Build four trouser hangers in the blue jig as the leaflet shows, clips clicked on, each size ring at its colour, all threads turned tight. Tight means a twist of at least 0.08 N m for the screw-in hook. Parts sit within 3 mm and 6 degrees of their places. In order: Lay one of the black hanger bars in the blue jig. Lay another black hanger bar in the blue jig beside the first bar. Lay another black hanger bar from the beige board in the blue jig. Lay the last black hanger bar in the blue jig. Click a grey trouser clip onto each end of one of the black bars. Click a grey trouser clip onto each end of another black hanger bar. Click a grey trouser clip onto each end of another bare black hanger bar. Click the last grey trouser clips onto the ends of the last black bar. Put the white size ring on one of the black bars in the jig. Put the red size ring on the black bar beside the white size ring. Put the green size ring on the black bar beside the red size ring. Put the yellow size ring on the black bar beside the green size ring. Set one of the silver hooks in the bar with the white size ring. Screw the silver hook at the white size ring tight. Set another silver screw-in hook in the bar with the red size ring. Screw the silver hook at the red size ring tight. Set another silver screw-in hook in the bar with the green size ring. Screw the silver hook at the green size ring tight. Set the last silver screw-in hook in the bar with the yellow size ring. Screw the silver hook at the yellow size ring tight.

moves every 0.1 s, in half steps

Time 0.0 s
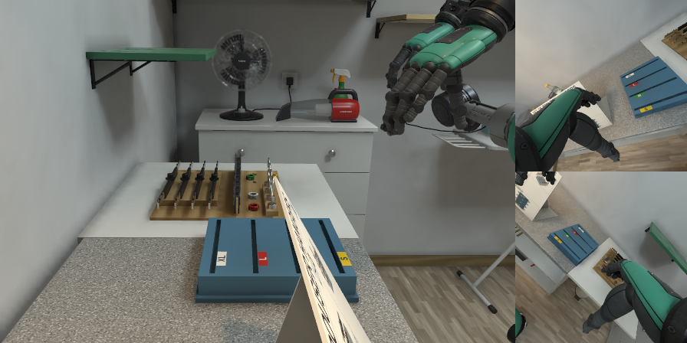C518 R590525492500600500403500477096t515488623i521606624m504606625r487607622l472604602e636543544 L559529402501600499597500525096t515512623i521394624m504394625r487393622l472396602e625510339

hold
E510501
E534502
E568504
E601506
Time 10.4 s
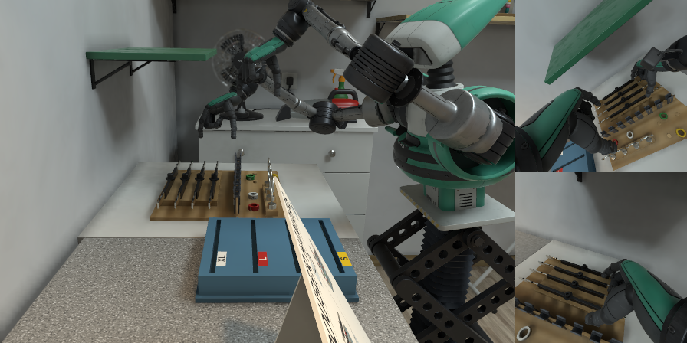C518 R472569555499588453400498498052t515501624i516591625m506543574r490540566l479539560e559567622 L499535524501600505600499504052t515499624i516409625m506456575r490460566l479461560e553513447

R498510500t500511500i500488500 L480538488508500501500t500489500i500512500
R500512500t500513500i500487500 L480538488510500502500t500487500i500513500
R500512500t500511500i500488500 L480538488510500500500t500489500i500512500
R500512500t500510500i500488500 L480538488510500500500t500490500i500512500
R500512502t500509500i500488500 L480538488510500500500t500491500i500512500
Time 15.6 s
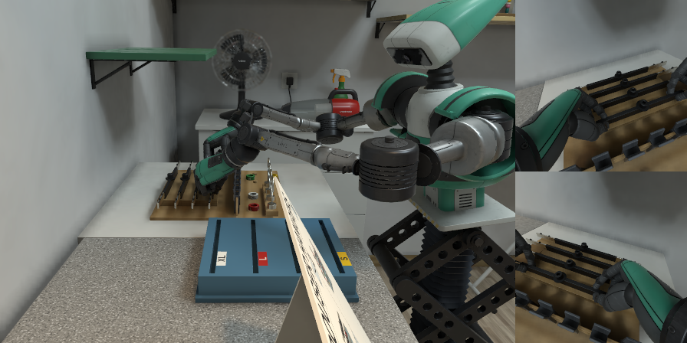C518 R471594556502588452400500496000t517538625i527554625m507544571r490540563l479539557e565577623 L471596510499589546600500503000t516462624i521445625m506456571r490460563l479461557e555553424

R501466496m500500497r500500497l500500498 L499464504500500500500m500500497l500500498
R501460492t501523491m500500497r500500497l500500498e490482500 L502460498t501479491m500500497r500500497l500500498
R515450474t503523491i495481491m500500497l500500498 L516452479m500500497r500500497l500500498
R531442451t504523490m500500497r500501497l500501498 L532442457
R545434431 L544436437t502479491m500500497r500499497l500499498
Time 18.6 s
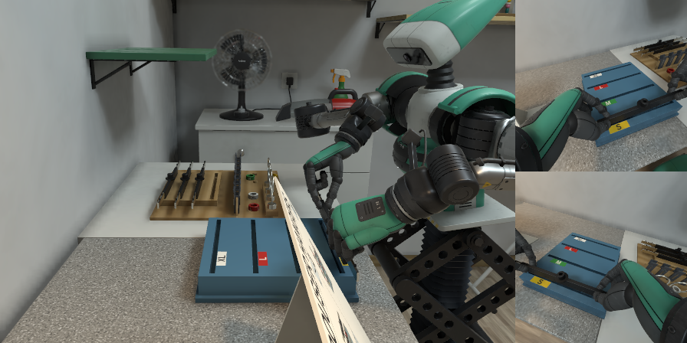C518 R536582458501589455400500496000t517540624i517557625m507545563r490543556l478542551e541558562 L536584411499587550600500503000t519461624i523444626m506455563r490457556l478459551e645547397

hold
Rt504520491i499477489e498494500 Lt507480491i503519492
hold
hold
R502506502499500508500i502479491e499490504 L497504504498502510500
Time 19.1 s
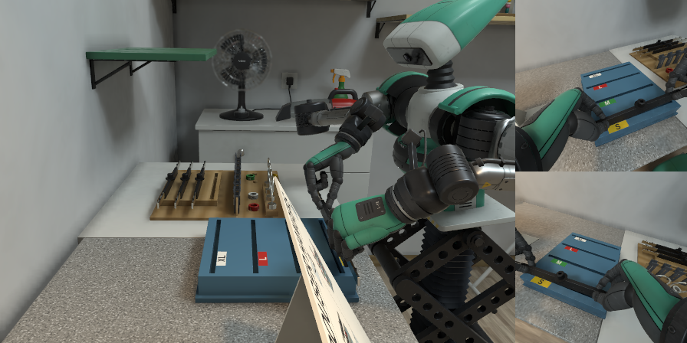C518 R536582458501589455400500496000t518540624i518557625m507545563r490543556l478542551e540557563 L536584412499587550600500503000t517461624i516444625m506455563r490457556l478459551e645548397

R503516505497502516500e499490506 L497510506497502518500
R503518505497502514500i504481492e499494506 L497514504497502514500
R502516500 L500514502
R498512498 L498512498
R501514496t503520492i499477490 L500512500
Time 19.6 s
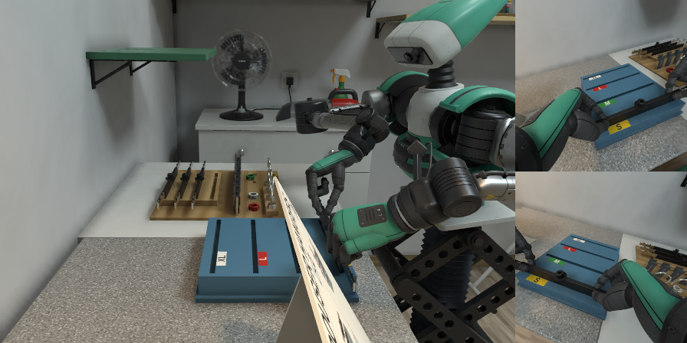C518 R536586458494588454400492497000t521540624i523557626m507545563r490543556l478542551e540556564 L535587412493587548600508501000t517461624i516444625m506455563r490457556l478459551e647549398

R502516498496500499500i498477489 L501512504496500499500
R502520502492500501500 L501510506494500501500t506481492i503520491
R502514502t504520492i501479491
Ri504481492 L501502504498500500500
R502502502t506520491i502479491 Lt503480492i498522489
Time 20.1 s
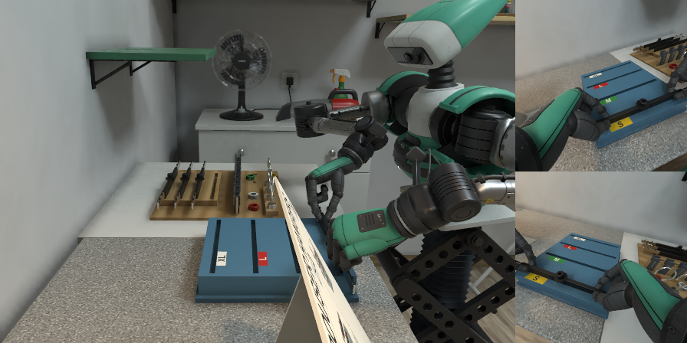C518 R536589458494587451400491498000t519539624i522556626m507545563r490543556l478542551e540559565 L535590411492589546600508501000t520462624i524445625m506455563r490457556l478459551e647548398

Rt504521491i498477489
Rt502516494i496479490 Lt503484494i498520490
Rt500505499i499494498 Lt504495499i504507498
R502498500t501499500i504500500 L500498502t504500500i507500501
Rt501499500i503501500 L499496504t503501500i505499501
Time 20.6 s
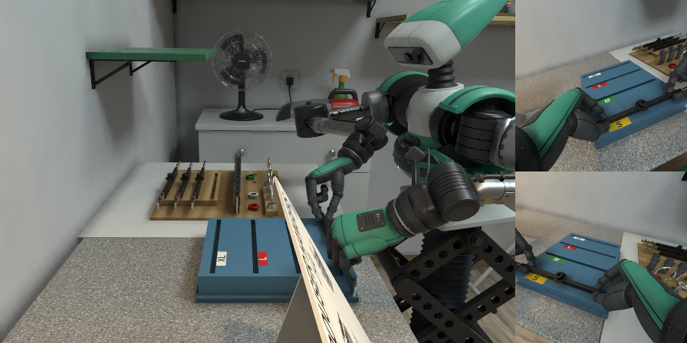C518 R536589458494587450400492498000t519538625i521557626m507545563r490543556l478542551e540559565 L535590412492589546600508501000t518464625i520444626m506455563r490457556l478459551e647548398

Rt501498500i502502500 Lt502501499i503498500
R500498500t501498500i501502500 Lt501501499i502498499
R500494500t499497500i499502500m500499503r500498502l500499502 L502494500t499500500i499498500m500501503r500501502l500501501
R500480500t498494500i497505500m500499506r500497503l501498503 L502478500t499503500i498495500m500501504
R497464506t496495500i495504500r500498506l501498505 L497462504t498503500i497496500m500501505r500500503l500500503
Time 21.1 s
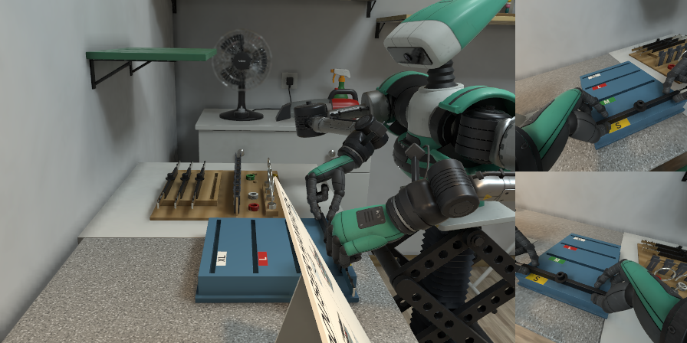C518 R536589458494587450400492498002t519535625i523561626m507544564r490542557l478541552e540558565 L535589412493589546600508501002t519465624i523441626m506456565r490458557l478459552e647548398

R481456525500500498500i495502500m500500506l500499503e493478525 L482460523t497503500i496497500m500500506r500500504l501501503
R462460550i495499499m500500506r500500503l500500502e492480553 L463464548500500498500i496498500m500500506r500501503l501502504
R444464571500500498500r500500502l500500502e494486578 L446466571m500500505r500500502l501502503
R436466584t499500500r500500502e500488589 L438466584500498498500i497499500r500500502l501501503
R433468587500500498500r500500502 L435470590500498498500r500500502
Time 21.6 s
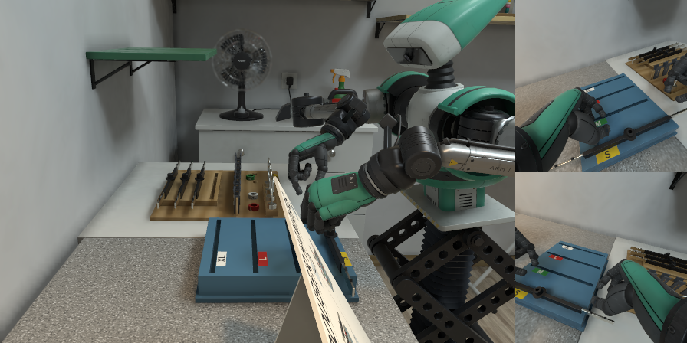C518 R526578471495587451400493498007t516531625i516562625m507543574r490541563l478539557e539554579 L525578425494589546600506501007t516469624i517437626m506456573r490459562l479461557e637546395

R433472587r500500502l501500502 L433474589i498500500m500500501r500500502l500500502
R433482587502500498500r500500502 L433482589500500498500r500500502
R431488589502500498500r500500502 L433488589
R430494591501500496500l500500501e526498580 L433492589l500499501
R430496591e530496579 L433496589502498498500r500501501
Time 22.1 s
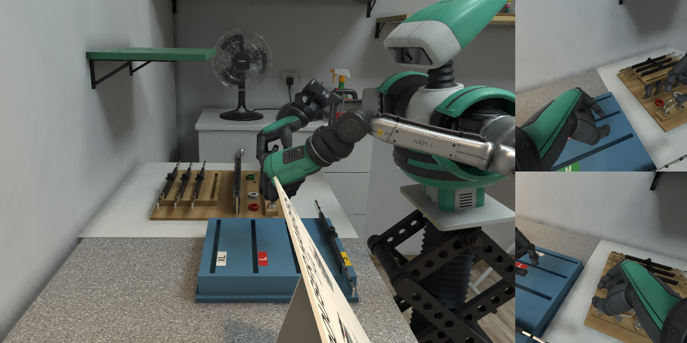C518 R509574493497587452400495497007t515531625i516562625m507543574r490541566l479539559e544554601 L508574448496589546600504501007t516469624i516437626m506457574r490459565l478461559e612546391

R432498591500500498500 L432498591
R432498591 L433498589r500501501
R430500591502500498500 L433500589500500500500e397496532
R431500589 L433500589500498498500
R431502589500500498500 L433502589
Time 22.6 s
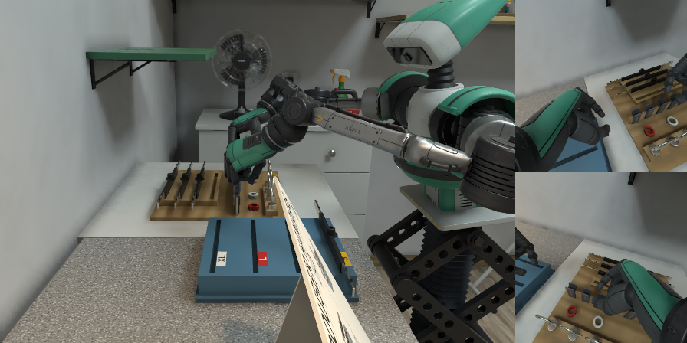C518 R491573516499588453400497497007t515531625i516562625m507543574r490541566l478539559e552554616 L490574472497589546600502502007t516469624i516437626m506457574r490460566l478461560e584546398

R432506591500500498500 L433506589500498498500
R432512591500500498500e521498528 L433512589
R433518589 L433518589
R433526587500500498500 L435526588500500500500e426502572
R436532584 L436534584502498498500e431504577
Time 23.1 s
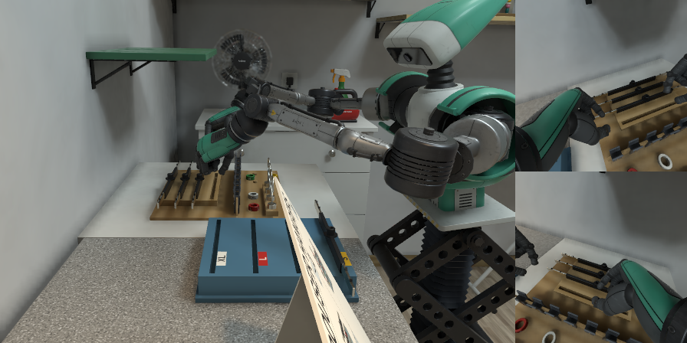C518 R473577539501588453400499496007t515531625i516562625m507543574r490541566l478539559e557555623 L473578495499589546600500502007t516469624i516437626m506457574r490460566l478461560e562546415

R439538580 L439538578
R446540573502500498500 L447542570
R462528550 L463528548500500500500
R481512525 L480516523
R495504507 L491506504
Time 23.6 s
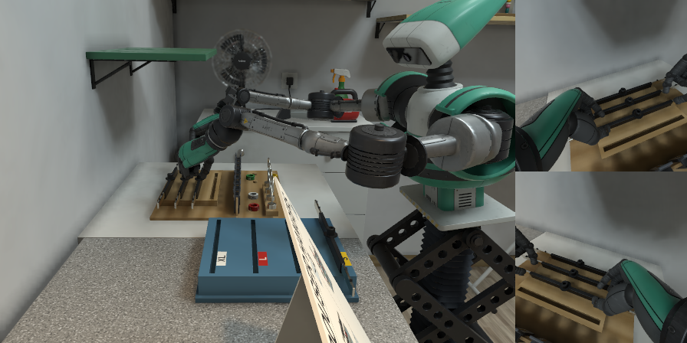C518 R461585554503588453400501496007t515531625i516562625m507543574r490541566l478539559e557558622 L462585510500589546600499502007t516469624i516437626m506457574r490460566l478461560e551549430

hold
R500500500
L500500500
hold
hold
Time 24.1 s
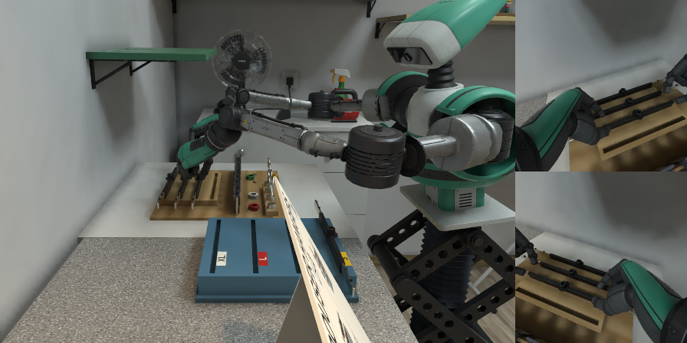C518 R461586555502589454400501496007t515531625i516562625m507543574r490541566l478539559e557558622 L461586511499589546600500502007t516469624i516437626m506457574r490460566l478461560e550549431

hold
R502518502 L500518498
R501536504500502502500t500504499i500499500 L498538498t499498500i500503500
R499550504t500506499i500496500 L498550498t499496500i500505500
R500544500t500506500 L500544500i500506500
R500528500i500496500 L502530500t500496500i501506500
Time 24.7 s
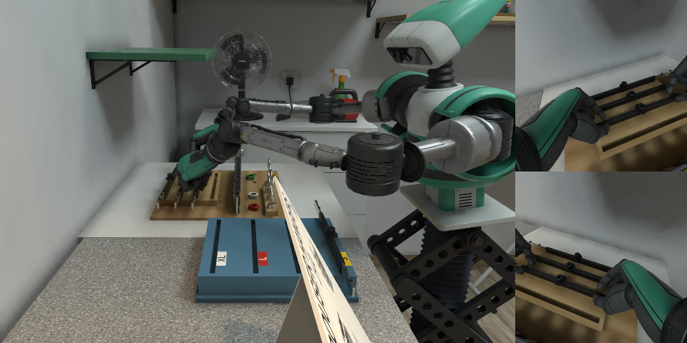C518 R461594555501588453400500497001t515536624i516559625m507543574r490541566l478539559e558561623 L461595510499589546600500502002t515466624i516441626m506456574r490460566l478461560e551553431

R502510500t500504500i501496500 Lt500496500i501506500
Rt500499500i501496501 Lt500496500
Ri501496500 Lt501497499i501505498
Rt501509497i501494497r500500499 L500500500t501489496i502513495m500500498r500500498l501500498
Rt502519494i502487494m500500497r500500497l500500497 Lt502481492i503520491m500500497r500500497
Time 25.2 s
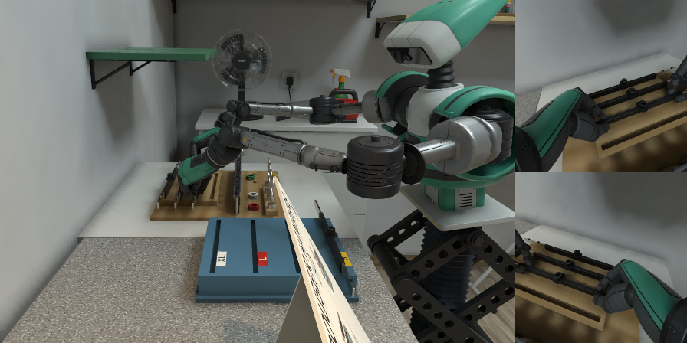C518 R461595555501588453400500497000t515535625i517555626m507544574r490541566l478539559e558562623 L461596510499589546600500502000t515464624i516445626m506456574r490460566l479461559e551554431

R500496500t502525490i503482491l501500497 L500496500t502479491i503521490m500500497l501500497
R500486500t502522491m500500497r500500497 L500486500i502522490m500500497r500500497e498486500
R500474498m500500497r500500497l501501498 L502474502500500500500m500500497r500500497l501500498
R500464498m500500497l501501498e496482501 L500466502m500500497r500500497l500500498
R503460494i501481491m500500497r500500497l500500498 L503464494t504480492i504521491m500500497r500500497l500500498
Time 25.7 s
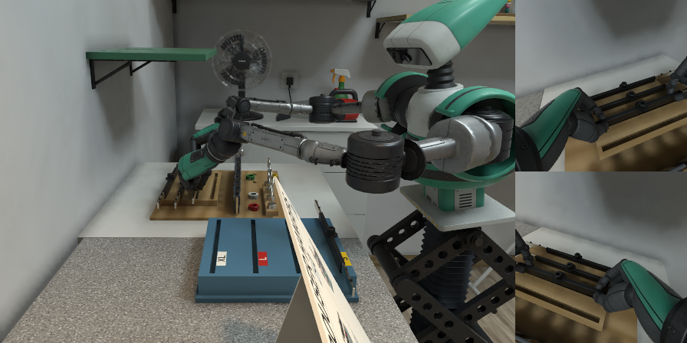C518 R461591555501588453400500497000t516539624i519556625m507544569r490541561l479540555e558560623 L461592510499589546600500503000t514463624i516446625m506456569r490460561l479460555e551551431

R521464465m500500497r500500497l500500498 L521464463
R539470430 L539468430t504479492m500500497r500499497l500499498
R551470408m500500497r500501497l500501498 L551472410
R554470404 L554472406m500500497l500499498
R554472404e480488478 L554472406e566488427
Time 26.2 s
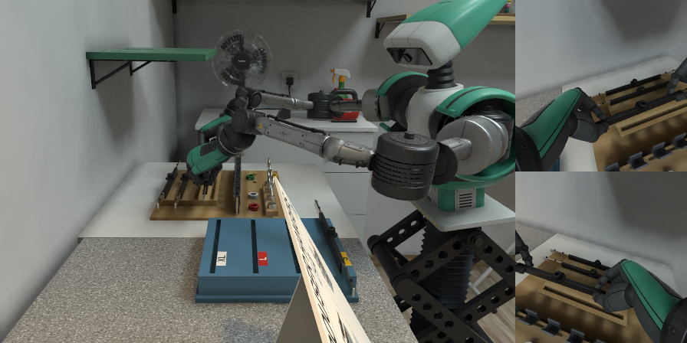C518 R470583539501589454400499498000t518539624i522556625m507544564r490541557l479541552e556558621 L470584494499589546600500503000t514463624i516446626m506456565r490459558l479459553e561549416

R554472406500498498500t501521492i498480491m500501498r499501499l500501499e477486471 L553474408502502498500i504520491m500499498r500499499l500499498e571488432
R554470406e474484467 L555474409
R554472406502498500500 L555474408
R554472404 L554472406500500498500r499499499
R552470406 L553472408
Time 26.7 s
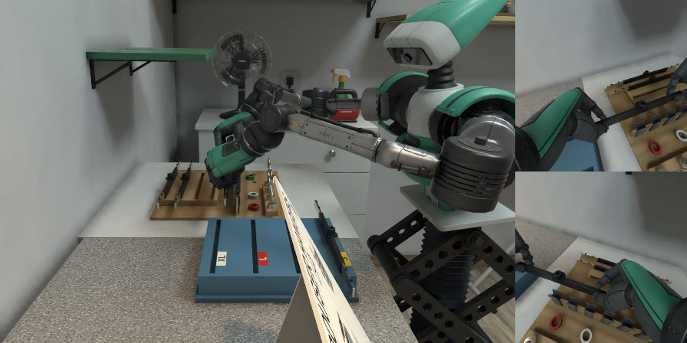C518 R484576516501589455400499497000t517539624i521556625m507545563r490542556l478542551e549554612 L483578470499588548600499503000t514463624i516446626m506455563r490458556l478458551e580547400

R552472406 L553472408
R554474406 L555474409
R554474404t502520491r500501499e472478432 L554476406
R554478404 L556480407
R552480404502500498500 L556484407502502498500
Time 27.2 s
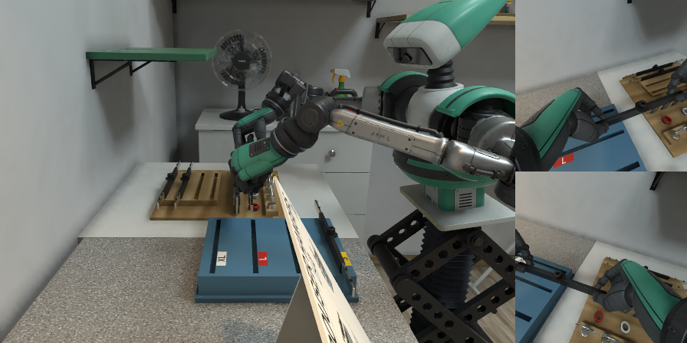C518 R498570492501589455400499497000t518539624i521556626m507545563r490543556l478542551e542550596 L497571446499587548600499504000t514463624i516446626m506455563r490458556l478458551e601546393

R554486404 L556486407
R555488402 L554490404
R554496404t503520492e491484415 L554498406
R552510406e497488416 L553510408
R549528411e502498421 L550528414
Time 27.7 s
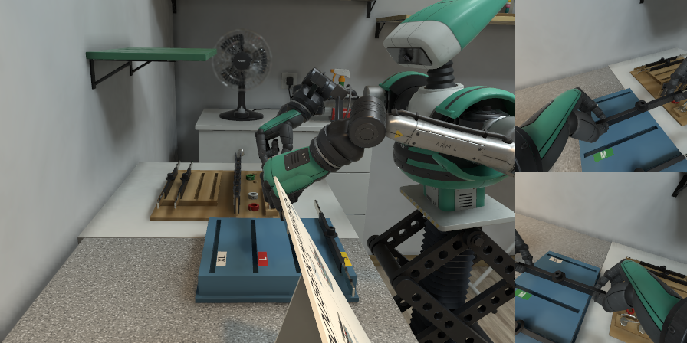C518 R511569468501590456400500497000t518539624i521556625m507545563r490543556l478542551e539546574 L511570422499587550600499503000t514463624i516446626m506455563r490458556l478458551e619545391

R537554430500498500500 L541556432t506478492r500499500e546508502
R527572452 L529576454502502498500e532508504
R513562476 L514562478
R504532491500500500500 L503536494
R500512500 L500514502
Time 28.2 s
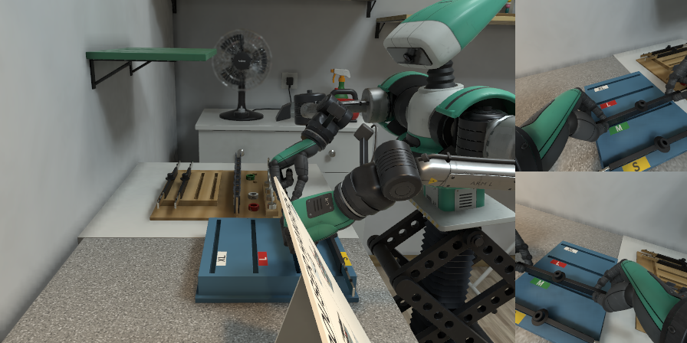C518 R518581457501590456400500497000t518539624i521556625m507545563r490543556l478542551e540551565 L517583411500586551600499503000t515463624i516446626m506455563r490457556l478458551e627545392

R500504500 L501506504
R500502500t504520492i500479490
L499502504
Ri501480491
Rt506521492i503482492 L500502502
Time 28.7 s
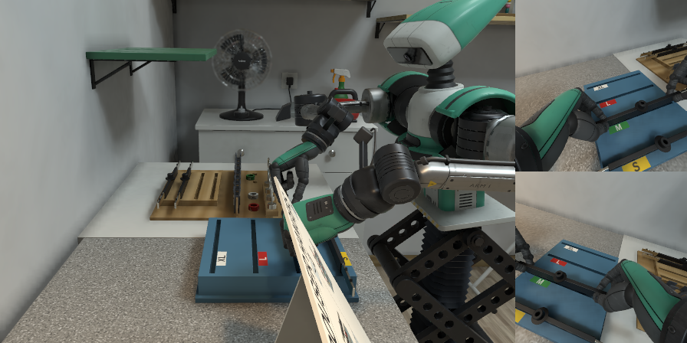C518 R518583457501590456400500497000t516539624i516556625m507545563r490543556l478542551e540551565 L517584411500586550600499503000t515463624i516446626m506455563r490457556l478458551e626545392

hold
hold
R500498502501502504500 L498502502501500504500
R499500504502502509500 L495506503502502509500
R499506504502502509500 L495510503
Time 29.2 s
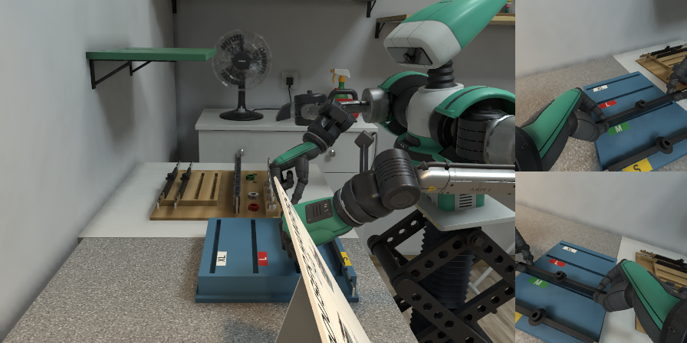C518 R517583457498590457400496497000t516539624i516556625m507545563r490543556l478542551e540551565 L517585411497586551600502502000t515463624i516446626m506455563r490457556l478458551e627545392

R500510502 L498512502
R500514500 L500514502
R500514500 L500514500
R500512498 L502512498
R500512498 L500510498
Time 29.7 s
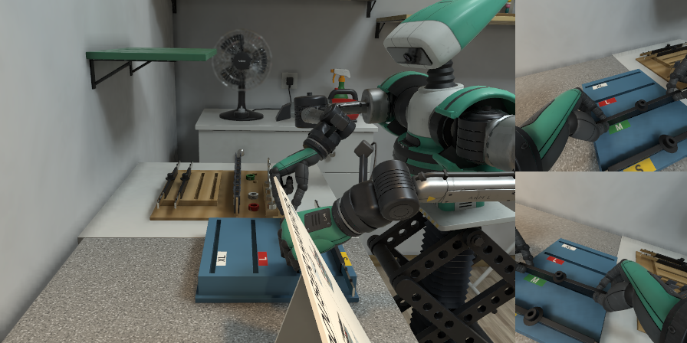C518 R517586457497590458400495498000t516539624i516556625m507545563r490543556l478542551e540552565 L517589411497586551600502502000t515463624i516446626m506455563r490457556l478458551e627546392

R500516500496500499500 L500510500498500502500
R501522504494500499500 L499510504494500501500
R499516504 L501506504
R500506502
hold
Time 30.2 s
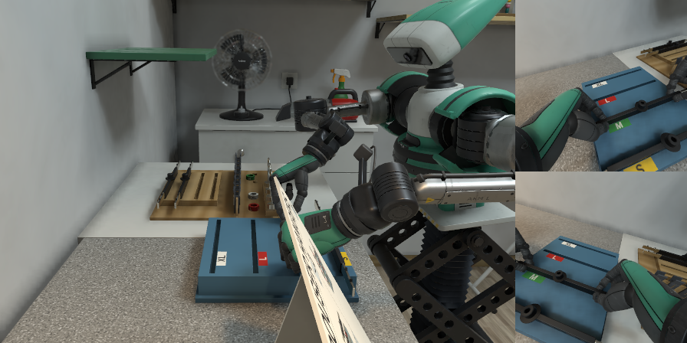C518 R517589458497589455400496498000t517539624i516556625m507545563r490543556l478542551e540555566 L517590411497587549600503502000t515463624i516446626m506455563r490457556l478458551e627545392

hold
R500498498t504515494i502485494 L500502500t503484494i503515494
Rt501505498i500495498 Lt501494498i501505498
Rt500499500i500501500 Lt500501500i500499500
Ri500501500 Li499499500
Rt501499500i500502500 Lt500502500i499499500
R500494500t501500500i500499500 L500496500t500500499i500501500
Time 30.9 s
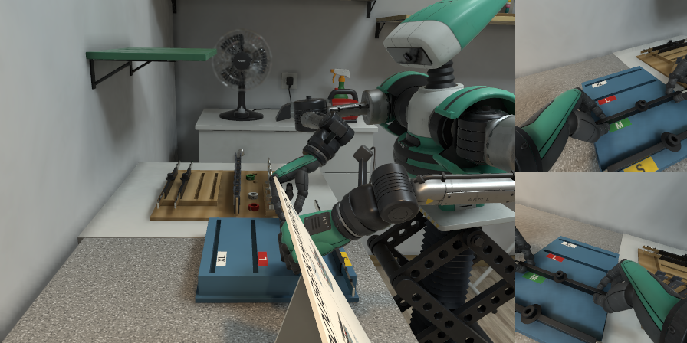C518 R517589457497589455400496498000t516536625i516558625m507545563r490543556l478542551e540555566 L517591411497587549600503502001t515465624i516444626m506455563r490457556l478458551e627546392

R502478500t501497500i500503500e498484500 L500478500t500503500i500497500
R499462504t500494500i500505500m500500502r500498503l500500502e497478504 L497462506t500506500i499492499m500499503r500500503l500501501
R485458526498500500500t499494500i499505500m500499507r500498506l501498505e496480524 L483456525m500500505r500501504l501502505
R466464551t498497500i499502500m500499505r500498506l500499503 L466462551t500502500i499496500m500503506r500504505l500501504
R450466572t499499500m500498505r500500503l501498505 L452464573t500499500m500501506r500502505l501501506
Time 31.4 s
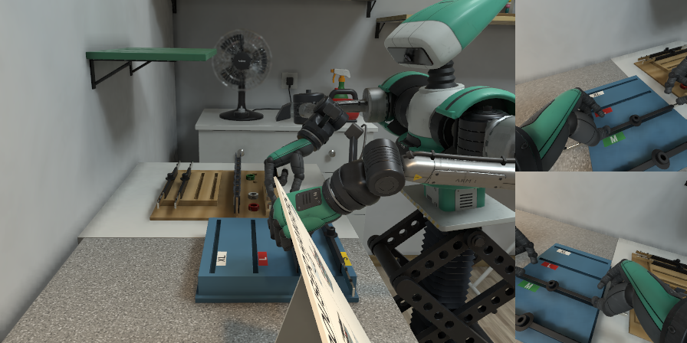C518 R513581464497589455400496498008t515531625i515563625m507543568r490540562l478540555e539551570 L512582418497587549600503502009t515470624i515437625m507457569r490460561l478460555e624545392

R444468583m500498504r500500502 L446466584m500499504r500499504
R443470589r500500502e504490580 L443468589m500499504r500499503l501501504
R443476591500500498500m499500502r500500502l500500502e510492581 L441474589r500500502l500500502
R441482591m499501502r500500502e513496576 L441480589500500500500
R441488591r500500502e517502572 L441488591498498498500m500500501r500501501
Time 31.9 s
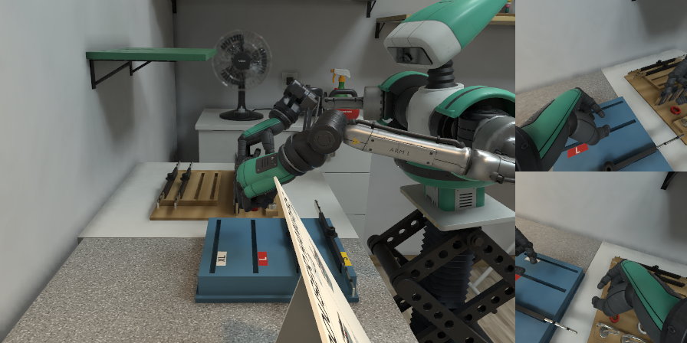C518 R498575486498589455400497498007t515530625i515563625m506542572r490540565l478539559e540550590 L497575441498587549600502501008t515469624i515437626m507456573r490459565l478461559e606546392

R439494590e520504571 L441496591
R439496590498500500500m500501501r500500501e521504563 L439496590
R440500593m500501501e523506561 L441500591
R440500593m500501501e523504553 L441498591e416494535
R440500593500500498500 L441498591e417492542
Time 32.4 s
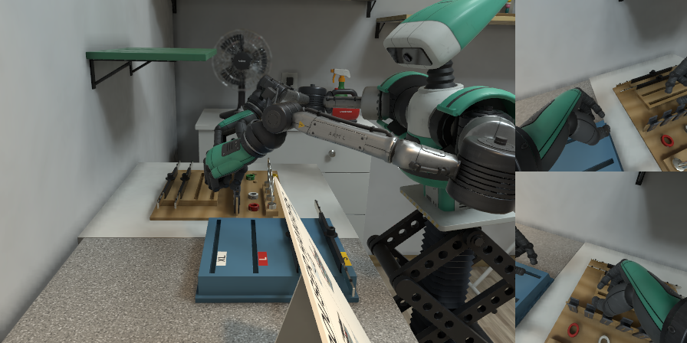C518 R484574507499589454400497498007t515530625i515563625m506543574r490540566l478539559e546551607 L483575462499588548600500502008t515469624i515437626m507456574r490460566l478461559e583547399

R441500591 L441498591e420492548
R439502590 L441502591500498500500
R439504590 L441506591
R441514591 L441514589
R441518591498500500500 L441520589498500500500
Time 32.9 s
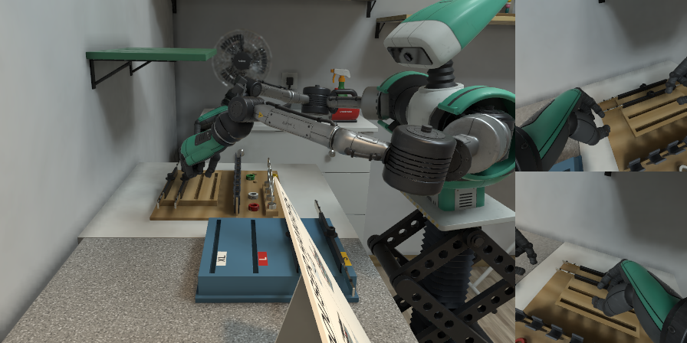C518 R467576533500589454400499497008t515530625i515563625m506543574r490540566l478539559e550552615 L466577487499588547600500502008t515469624i515437626m507456574r490460566l478461559e563546414

R443526589 L441526587
R443530587 L444532585500498500500e442504581
R447538580 L447538580e451506580
R452538571500500500500 L452538571
R469528549 L467528549
